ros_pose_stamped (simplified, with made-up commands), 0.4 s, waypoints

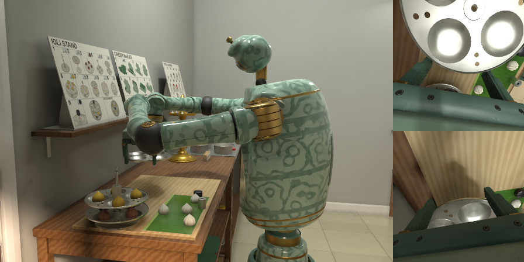R 541 -155 163, 0 15 -99, -100 -7 -1, 96. L 528 34 164, 2 -16 -99, -100 -8 0, 96. Base. Camera 73 1203 448, 20 -97 -14, -98 -20 1
right_pose: {position: {x: 0.5408, y: -0.1554, z: 0.1626}, orientation: {x: -0.730, y: 0.679, z: 0.050, w: 0.055}}
right_gripper: {position: 0.0957}
left_pose: {position: {x: 0.5278, y: 0.0340, z: 0.1637}, orientation: {x: 0.731, y: -0.678, z: 0.061, w: 0.054}}
left_gripper: {position: 0.0963}
base: {forward: 0.0000, left: 0.0000, turn_left: 0.000}

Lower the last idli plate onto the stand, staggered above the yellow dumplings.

right_pose: {position: {x: 0.5387, y: -0.0441, z: 0.2254}, orientation: {x: -0.754, y: 0.652, z: 0.059, w: 0.061}}
right_gripper: {position: 0.0949}
left_pose: {position: {x: 0.5177, y: 0.1350, z: 0.2258}, orientation: {x: 0.752, y: -0.654, z: 0.063, w: 0.056}}
left_gripper: {position: 0.0953}
